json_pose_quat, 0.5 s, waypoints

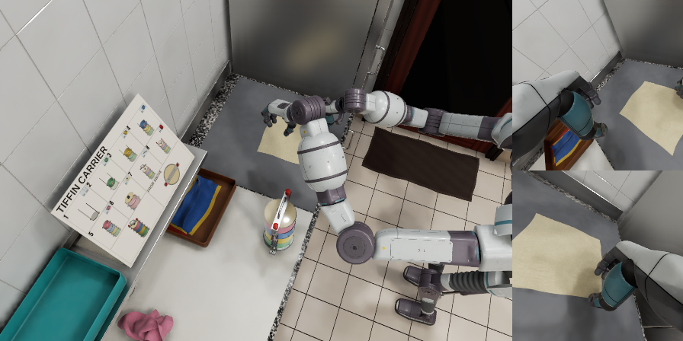R 806 -238 45, -1 1 -100, 96 -27 -1, 47, tips 21 25 153, 30 92 154, 6 92 154. L 905 27 295, 4 0 -100, -93 35 -4, 49, tips 21 -24 153, 30 -93 154, 6 -93 154. Base. Camera 616 904 1519, 21 -47 -86, -91 -40 0
{"right": {"position": [0.806, -0.238, 0.045], "rotation": [0.004, -0.797, -0.604, 0.001], "gripper": 0.047, "thumb": [0.021, 0.025, 0.153], "index": [0.030, 0.092, 0.154], "middle": [0.006, 0.092, 0.154]}, "left": {"position": [0.905, 0.027, 0.295], "rotation": [0.017, -0.568, 0.823, -0.011], "gripper": 0.049, "thumb": [0.021, -0.024, 0.153], "index": [0.030, -0.093, 0.154], "middle": [0.006, -0.093, 0.154]}, "base": [0.000, 0.000, 0.000]}

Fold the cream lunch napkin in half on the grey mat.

{"right": {"position": [0.847, -0.239, 0.047], "rotation": [0.005, -0.761, -0.649, 0.000], "thumb": [0.021, 0.024, 0.153]}, "left": {"position": [0.903, -0.031, 0.218], "rotation": [0.003, -0.591, 0.807, -0.001], "gripper": 0.048, "index": [0.030, -0.092, 0.154], "middle": [0.006, -0.092, 0.154]}}
